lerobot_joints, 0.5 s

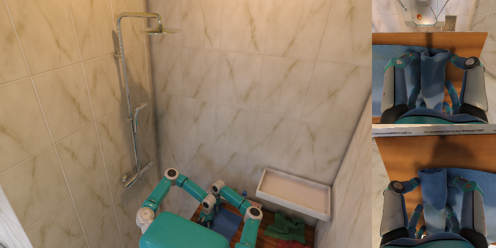R joints 90 20 -68 74 -93 87 26, 492 25 26, 0 12 -99, -71 -70 -8, 72, tips 0 -43 123, 43 0 123, 0 43 123, -43 0 124. L joints 102 28 -84 110 -83 83 -125, 346 24 26, 1 10 -100, -70 71 6, 72, tips 0 43 123, 43 0 123, 0 -43 123, -43 0 123. Torso joints 330. Base. Camera -615 -357 1357, 77 42 -49, 47 -88 0
{"right_j1.pos": 89.6, "right_j2.pos": 19.9, "right_j3.pos": -67.7, "right_j4.pos": 73.9, "right_j5.pos": -92.8, "right_j6.pos": 87.2, "right_j7.pos": 25.9, "right_grip.pos": 57, "right_thumb_x.pos": 0.0, "right_thumb_y.pos": -42.5, "right_thumb_z.pos": 123.4, "right_index_x.pos": 42.7, "right_index_y.pos": 0.0, "right_index_z.pos": 123.2, "right_middle_x.pos": 0.0, "right_middle_y.pos": 42.7, "right_middle_z.pos": 123.4, "right_ring_x.pos": -43.0, "right_ring_y.pos": 0.0, "right_ring_z.pos": 123.6, "left_j1.pos": 102.5, "left_j2.pos": 28.5, "left_j3.pos": -84.5, "left_j4.pos": 109.6, "left_j5.pos": -82.6, "left_j6.pos": 82.6, "left_j7.pos": -124.9, "left_grip.pos": 57, "left_thumb_x.pos": 0.0, "left_thumb_y.pos": 42.9, "left_thumb_z.pos": 123.3, "left_index_x.pos": 42.8, "left_index_y.pos": 0.0, "left_index_z.pos": 122.8, "left_middle_x.pos": 0.0, "left_middle_y.pos": -42.8, "left_middle_z.pos": 123.2, "left_ring_x.pos": -42.7, "left_ring_y.pos": 0.0, "left_ring_z.pos": 123.0, "t1.pos": 329.5, "forward.pos": 0.0, "left.pos": 0.0, "turn_left.pos": 0.0}

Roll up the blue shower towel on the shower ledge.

{"right_j1.pos": 96.2, "right_j2.pos": 9.3, "right_j3.pos": -74.4, "right_j4.pos": 59.7, "right_j5.pos": -93.5, "right_j6.pos": 97.0, "right_j7.pos": 23.9, "right_grip.pos": 57, "right_thumb_x.pos": 0.0, "right_thumb_y.pos": -42.8, "right_thumb_z.pos": 123.4, "right_index_x.pos": 43.4, "right_index_y.pos": 0.0, "right_index_z.pos": 123.2, "right_middle_x.pos": 0.0, "right_middle_y.pos": 43.1, "right_middle_z.pos": 123.4, "right_ring_x.pos": -43.4, "right_ring_y.pos": 0.0, "right_ring_z.pos": 123.6, "left_j1.pos": 94.8, "left_j2.pos": 38.8, "left_j3.pos": -81.0, "left_j4.pos": 119.3, "left_j5.pos": -90.0, "left_j6.pos": 70.4, "left_j7.pos": -125.4, "left_grip.pos": 58, "left_thumb_x.pos": 0.0, "left_thumb_y.pos": 42.5, "left_thumb_z.pos": 123.3, "left_index_x.pos": 43.2, "left_index_y.pos": 0.0, "left_index_z.pos": 122.9, "left_middle_x.pos": 0.0, "left_middle_y.pos": -43.5, "left_middle_z.pos": 123.2, "left_ring_x.pos": -43.1, "left_ring_y.pos": 0.0, "left_ring_z.pos": 123.1, "t1.pos": 329.5, "forward.pos": 0.0, "left.pos": 0.0, "turn_left.pos": 0.0}
